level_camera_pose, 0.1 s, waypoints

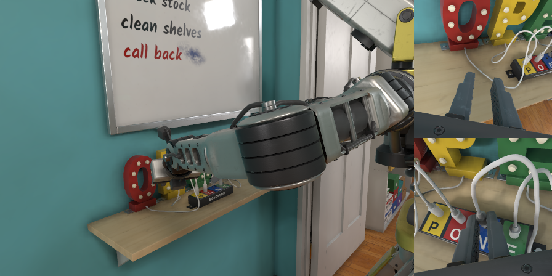R 19 315 971, -74 64 22, 29 0 96, 11. L -107 241 737, -28 54 80, 94 0 33, 22. Camera 381, -1 17 98, 100 4 0
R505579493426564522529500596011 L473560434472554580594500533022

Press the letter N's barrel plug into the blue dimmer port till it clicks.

R505581493426564522529501596000 L473560434472554579594500533022
